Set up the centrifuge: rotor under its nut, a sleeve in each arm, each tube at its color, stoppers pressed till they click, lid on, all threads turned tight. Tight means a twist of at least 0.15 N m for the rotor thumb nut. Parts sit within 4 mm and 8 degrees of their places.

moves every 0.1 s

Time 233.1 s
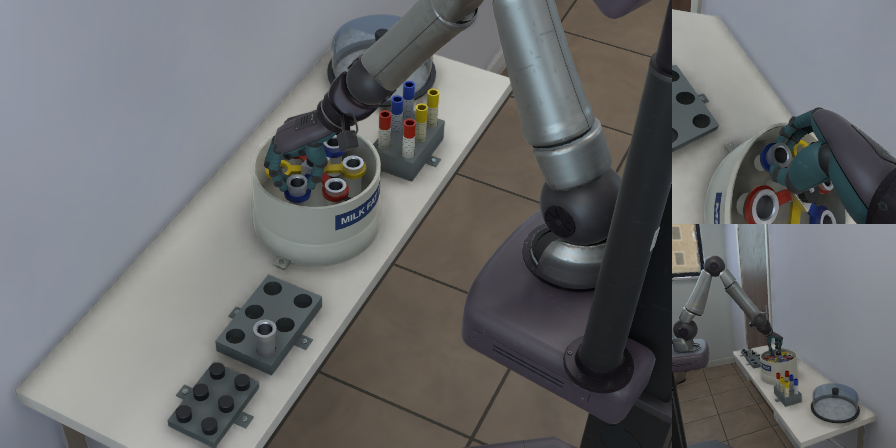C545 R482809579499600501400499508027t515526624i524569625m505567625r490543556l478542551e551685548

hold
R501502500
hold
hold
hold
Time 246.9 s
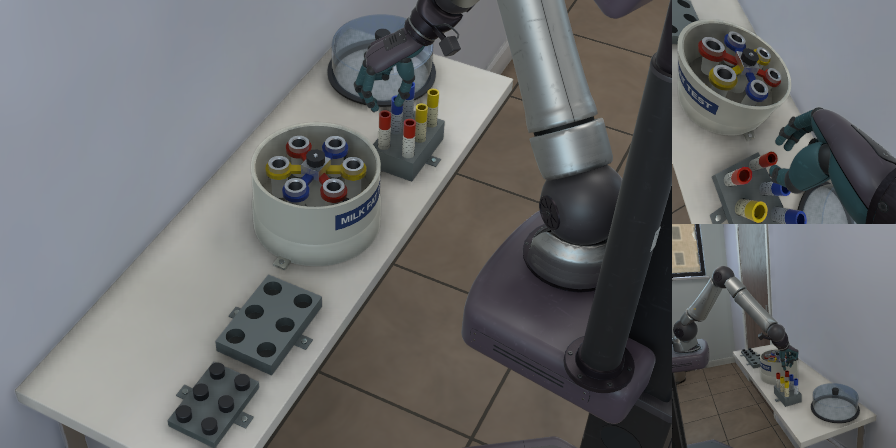C545 R520807630500600500401500488029t515525624i524568625m506568625r490540566l478539560e559697572

R502503500
hold
R501499499
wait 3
R500499499
R499499498
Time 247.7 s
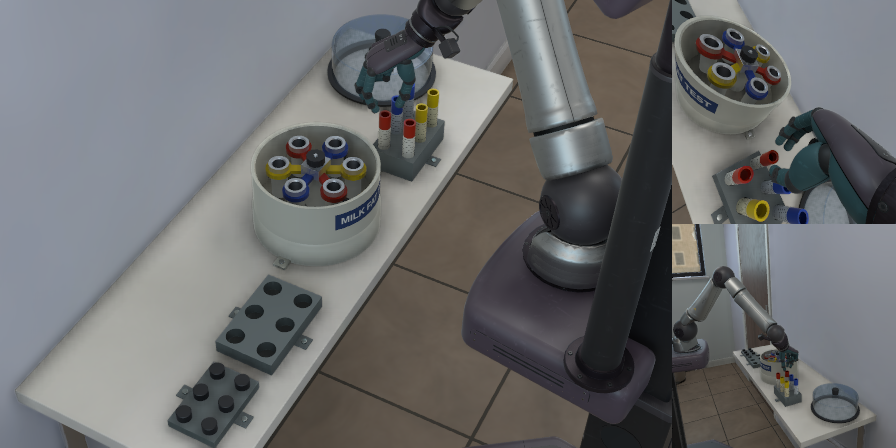C545 R520808630500600500401500489029t515525624i524568625m506568625r490540566l478539560e558697573

hold
hold
hold
hold
R500504499500500501500
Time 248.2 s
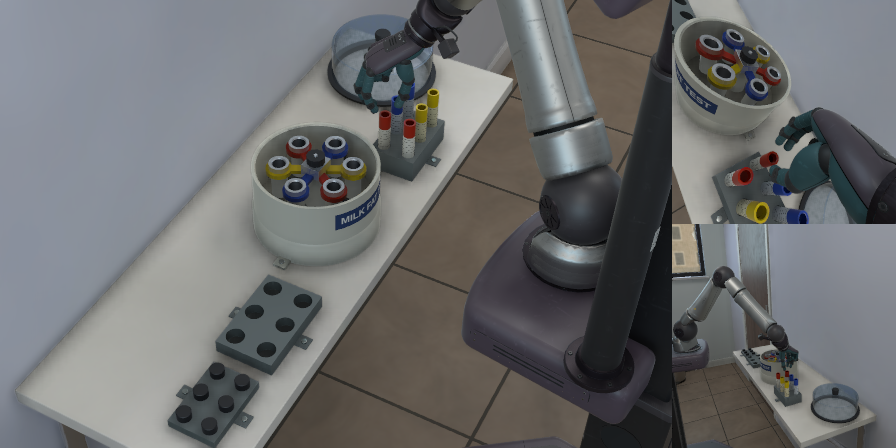C545 R520808630500600500401500489029t515525624i524568625m506568625r490540566l478539560e558697572

R500508499
R500514499
R501516499
R501515499
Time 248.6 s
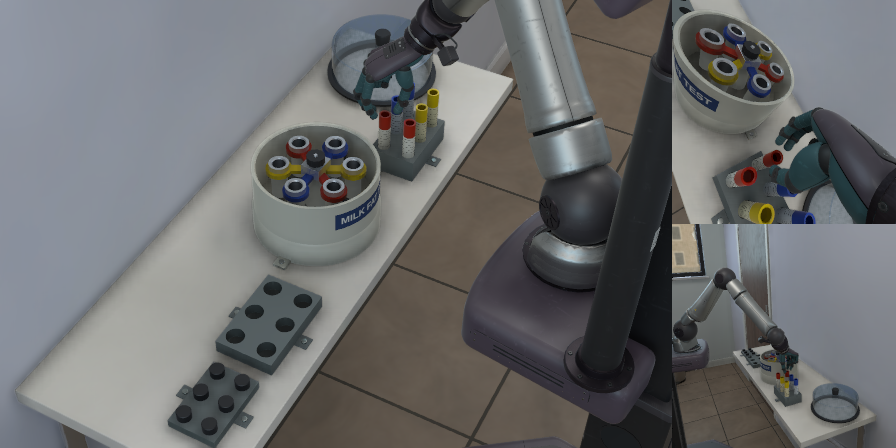C545 R519812629500600500401500489029t515525624i524568625m506568625r490540566l478539560e558698574

R501511499t500505500i500496500m500495500
R501508499
R501506499t500505500i500496500m500494500
Rt500504500i500496500m500494500
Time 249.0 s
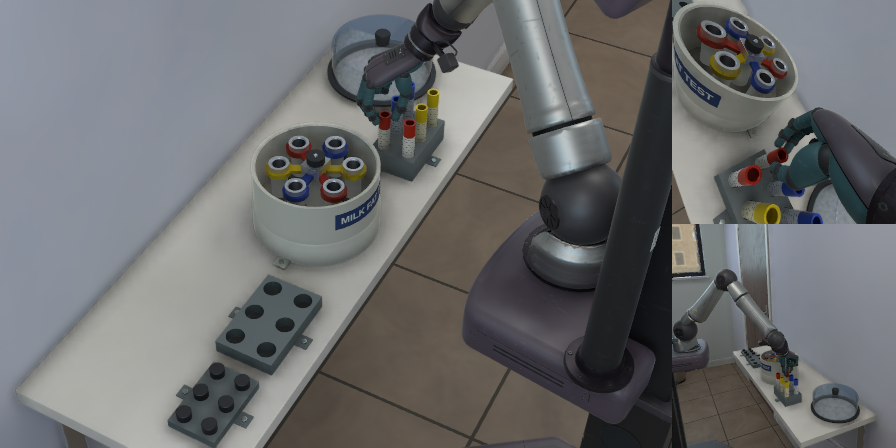C545 R520815629500600500401500489018t515530624i524564625m506562626r490540566l479539560e558700576

R500502499t500504500i500496500m500494500
Rt500499500i500496500m500499499
Ri500495500
Ri499495500
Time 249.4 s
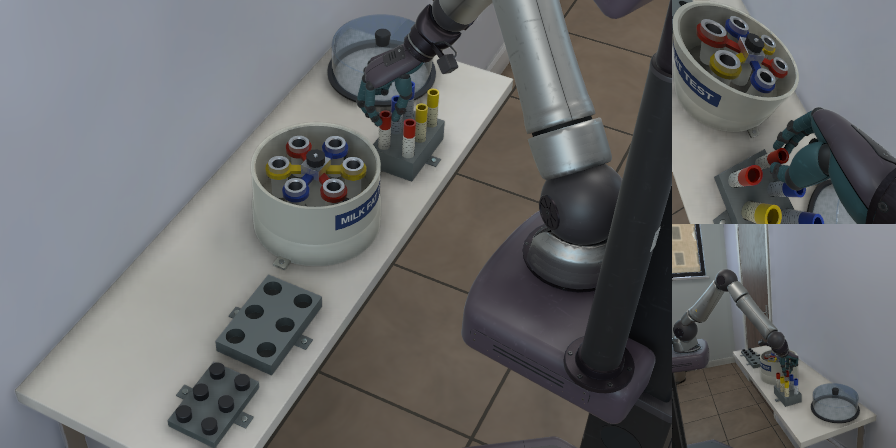C545 R519815629500600500401500489016t515529625i524559625m506561625r490540566l479539560e558700576

Rt500503499i499500500m500499500
R501498499t500510498i499499499m500497499r500500499l500500499
R501491499t501515496i499496498m500494498r500500497l501500497
R501480499i499494498
